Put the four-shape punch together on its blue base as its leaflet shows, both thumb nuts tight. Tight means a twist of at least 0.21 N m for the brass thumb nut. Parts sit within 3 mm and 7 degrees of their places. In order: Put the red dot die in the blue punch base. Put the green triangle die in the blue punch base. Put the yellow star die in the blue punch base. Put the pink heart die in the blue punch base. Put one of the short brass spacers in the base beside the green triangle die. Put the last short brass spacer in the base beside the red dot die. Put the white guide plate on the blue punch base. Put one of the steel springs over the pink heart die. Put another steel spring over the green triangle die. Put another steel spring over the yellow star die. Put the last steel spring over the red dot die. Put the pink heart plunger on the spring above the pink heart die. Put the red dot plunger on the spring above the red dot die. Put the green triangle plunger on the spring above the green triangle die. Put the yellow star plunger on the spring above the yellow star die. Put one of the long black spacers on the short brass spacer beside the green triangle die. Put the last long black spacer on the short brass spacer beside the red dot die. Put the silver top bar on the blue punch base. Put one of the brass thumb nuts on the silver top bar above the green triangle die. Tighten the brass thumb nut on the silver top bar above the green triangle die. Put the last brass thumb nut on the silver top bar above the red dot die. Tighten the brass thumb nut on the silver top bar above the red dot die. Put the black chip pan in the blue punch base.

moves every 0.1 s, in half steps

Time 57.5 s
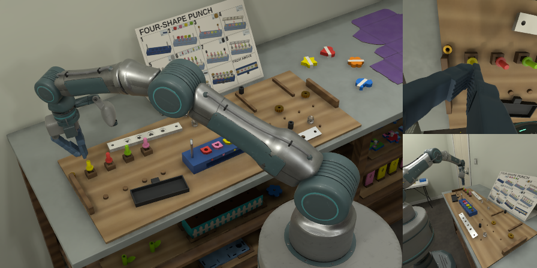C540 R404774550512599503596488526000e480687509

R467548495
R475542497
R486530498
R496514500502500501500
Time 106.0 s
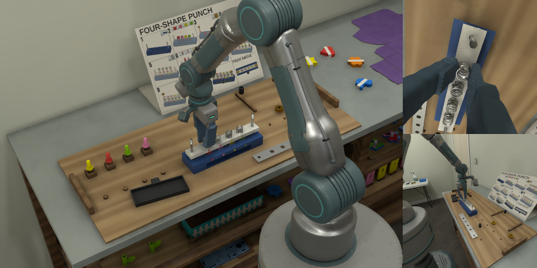C540 R493776566506600503449501586019e530643512

R502506496504500491500
R502504496
R499500497
R499498497
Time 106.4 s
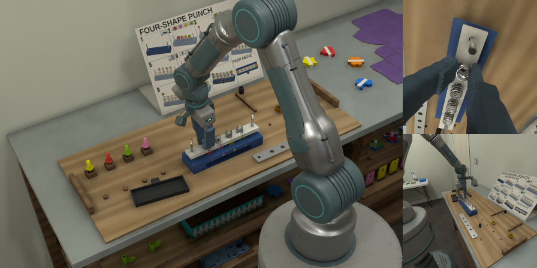C540 R493777565510599504449501586019e528644512

R499498497
R499500497497500505500
R501500498495500511500
R503500499493500514500
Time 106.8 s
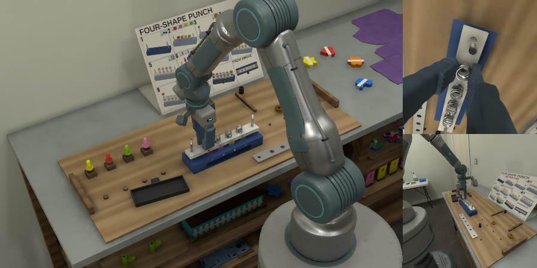C540 R493778565506600503449501586019e529644512

R503500499494500513500
R503498499
hold
hold
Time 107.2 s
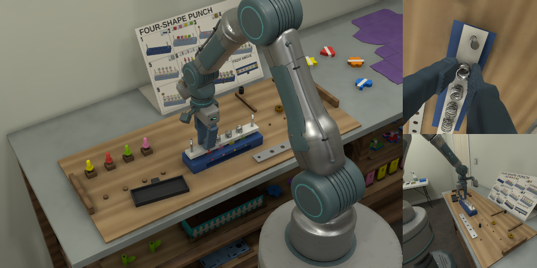C540 R493778565501600500449500586019e531644513

hold
R501498498500500500510
hold
hold
hold
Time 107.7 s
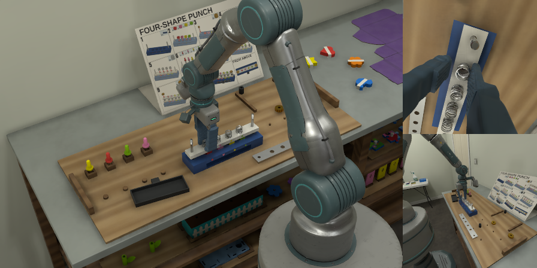C540 R493778565501600500449501586029e531644513

R500498500
R500496500
R500482500
R500458500
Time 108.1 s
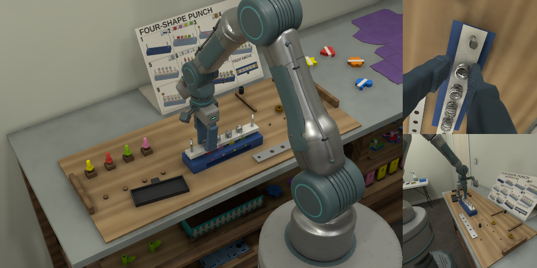C540 R493778565501600500449501586029e531643513

R490434502
R471416506
R438434510500500500495
R403480518
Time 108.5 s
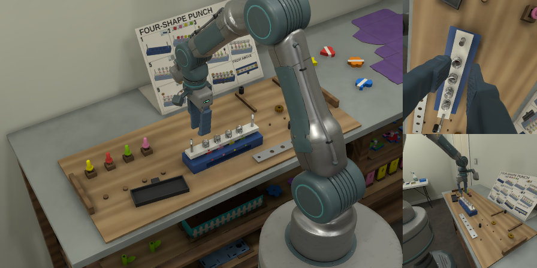C540 R489764567500600500449500586029e533641508

R378522524
R373536526
R379536522501500503500
R389534520
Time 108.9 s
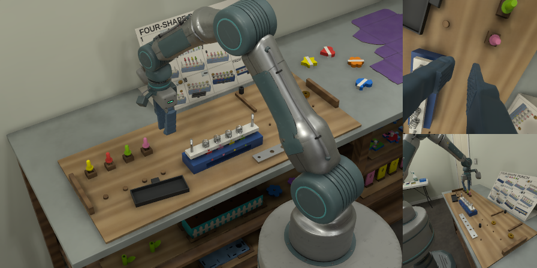C540 R461768573501600500449501586024e517652516

R411532515
R441532512
R471526506
hold
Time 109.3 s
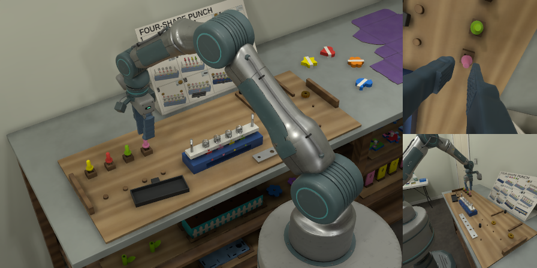C540 R447775576501600500449501586024e507662520

hold
hold
hold
R503514499
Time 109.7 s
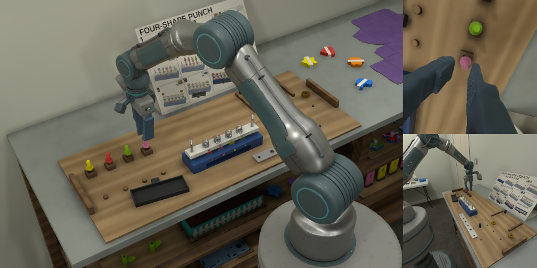C540 R447775576500600500449500586024e507662520

R503528499
R503536499
R503530499
R504522497
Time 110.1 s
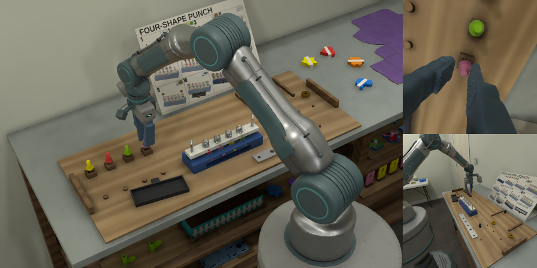C540 R447782576500600500449500586024e506664522

R504514495500500500476
hold
hold
hold
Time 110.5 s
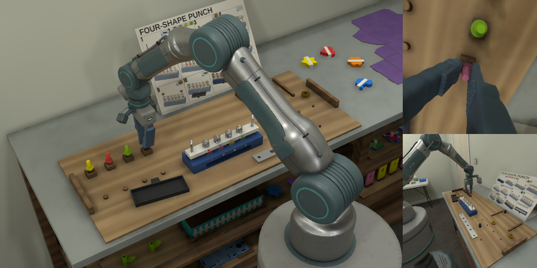C540 R447784575500600500449500586011e505665523

hold
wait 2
R501494498
R503486499
R509462500
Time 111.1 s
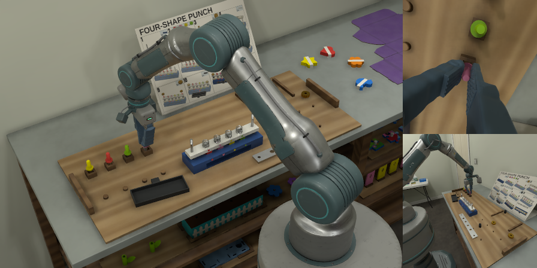C540 R447783575500600500449500586011e505665522

R523440498
R562430492
R603436489
R628446488
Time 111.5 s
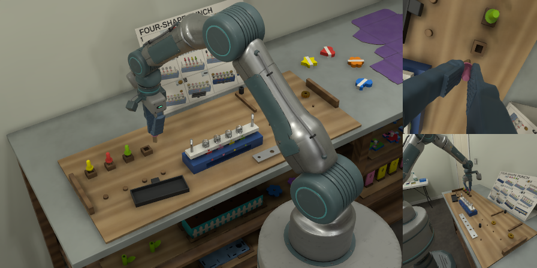C540 R455773574500600501449499586011e515654517

R637454488500500500500
R637460488
R635462487
R625468489
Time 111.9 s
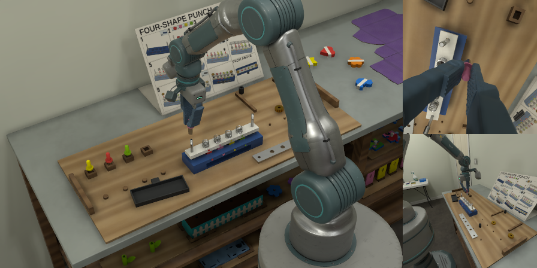C540 R483763572498600501449498586011e533641509

R607480489
R571504492
R533522496
R510522498
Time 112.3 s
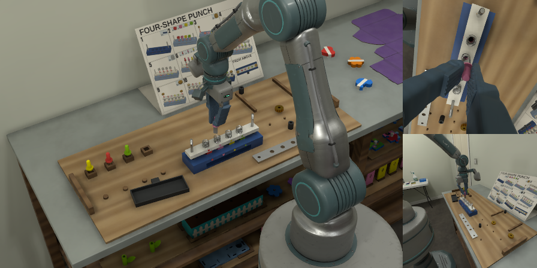C540 R502762570499600501449499586011e541638507

R503508499501500498500
hold
hold
hold
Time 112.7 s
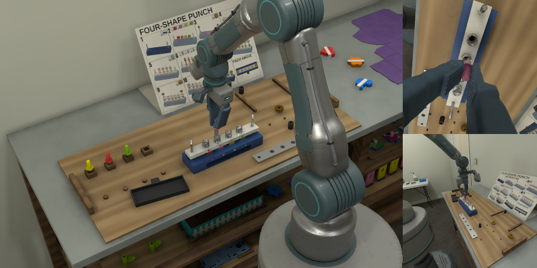C540 R502764570500600501449499586011e540638507

R501498498
R502500496
R500506496
R500512496504500502500
R502518496507500503500
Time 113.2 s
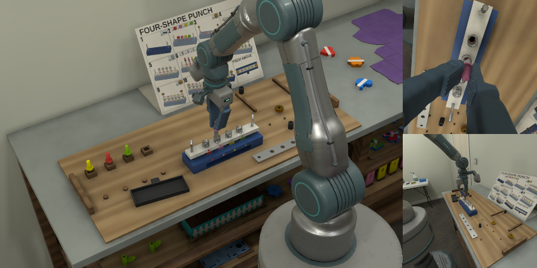C540 R502765570500600501449499586011e540638507

R502518496509500504500
R501516498509500504500
R500512500
R501508498
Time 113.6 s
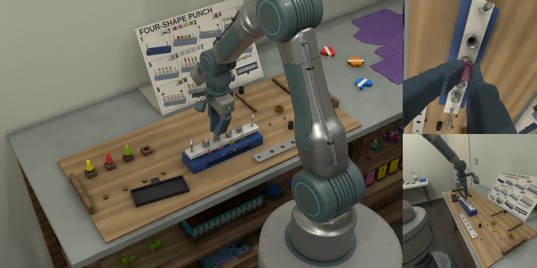C540 R502770569497600507449492586011e540638507

R501504498
R502502496
R503500495
R503500493
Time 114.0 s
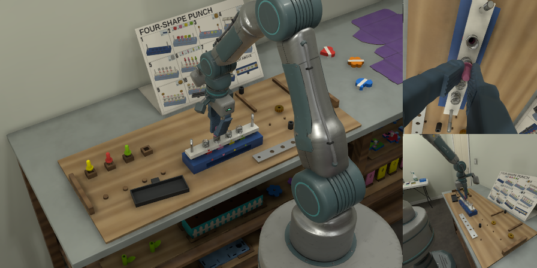C540 R502770569497600507449492586011e540639507

R503500495498500499500
R501500498495500497500
R500500500491500496500
R499502502491500496500
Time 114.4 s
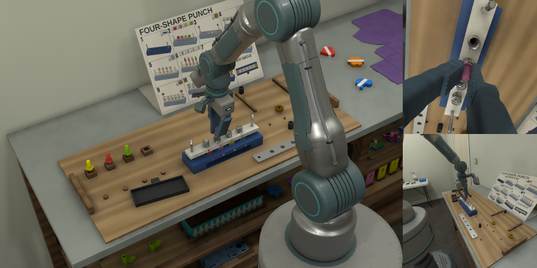C540 R503771569499600504449496586011e539639509

R499502502495500497500
hold
hold
hold
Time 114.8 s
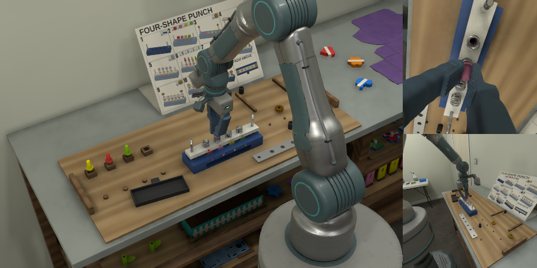C540 R502771570500600501449499586010e538640511

R499500497
R499504497500500500510
hold
R501500498
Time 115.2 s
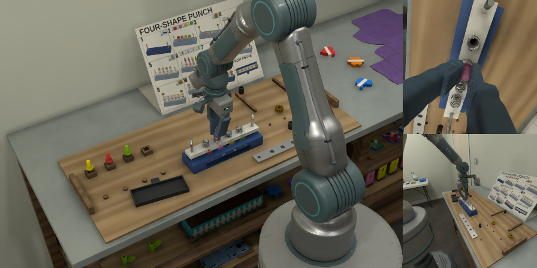C540 R502772569500600501449499586017e538641511

hold
hold
R500496500
R498492499
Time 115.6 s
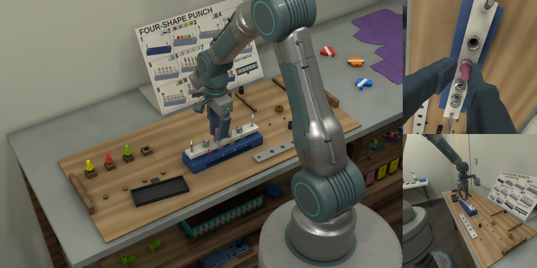C540 R502772570500600501449499586021e538641511

R498472499
R490452498500500500503
R453448491
R409460486
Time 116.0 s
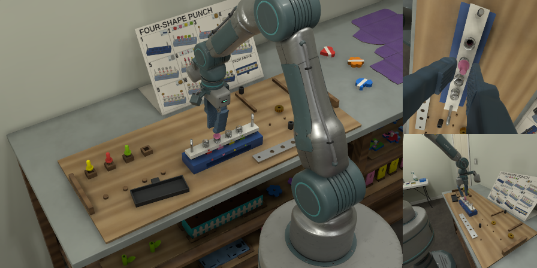C540 R500766570500600501449499586021e538639508

R380486483
R369506482
R367514481
R367514481499500502500
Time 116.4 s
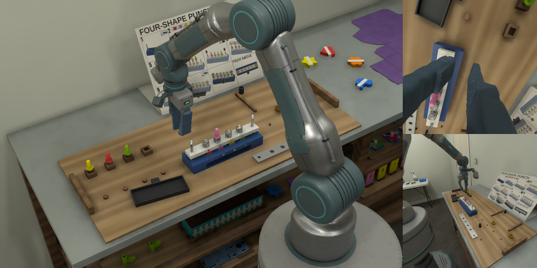C540 R475764567501600501449499586024e525645510

R370514480
R369514482
R369514482
R371516483499500502500
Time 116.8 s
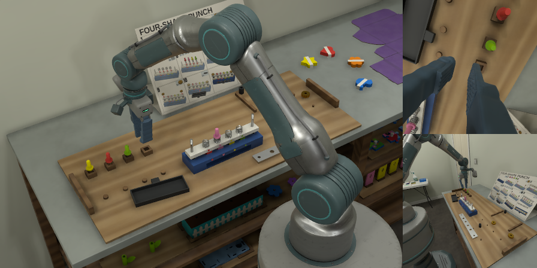C540 R447767563501600501449500586024e509655512

R380518483
R394520485
R427528490
R464532496
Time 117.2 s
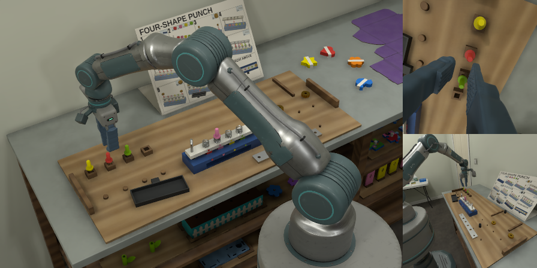C540 R422772560501600500449501586024e495669513

R489522499
hold
hold
R504496502499500502500
